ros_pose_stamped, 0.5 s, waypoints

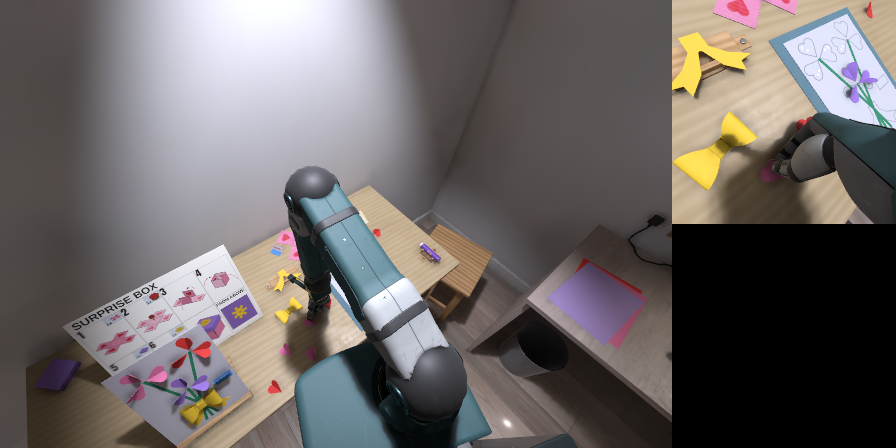R 382 136 18, -32 51 -80, 42 -68 -60, 0, tips 15 43 124, 16 55 125, 6 44 71. Base. Camera 13 152 962, 61 -17 -78, -28 -96 0
pose: {position: {x: 0.3817, y: 0.1358, z: 0.0184}, orientation: {x: -0.912, y: -0.261, z: 0.087, w: 0.305}}
gripper: {position: 0.0000}
thumb: {thumb_x: 0.0151, thumb_y: 0.0429, thumb_z: 0.1240}
index: {index_x: 0.0163, index_y: 0.0545, index_z: 0.1250}
middle: {middle_x: 0.0064, middle_y: 0.0439, middle_z: 0.0709}
base: {forward: 0.0000, left: 0.0000, turn_left: 0.000}

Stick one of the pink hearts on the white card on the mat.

pose: {position: {x: 0.3957, y: 0.1227, z: 0.0612}, orientation: {x: -0.886, y: -0.342, z: 0.108, w: 0.294}}
thumb: {thumb_x: 0.0159, thumb_y: 0.0500, thumb_z: 0.1218}
index: {index_x: 0.0173, index_y: 0.0474, index_z: 0.1230}
middle: {middle_x: 0.0065, middle_y: 0.0440, middle_z: 0.0650}
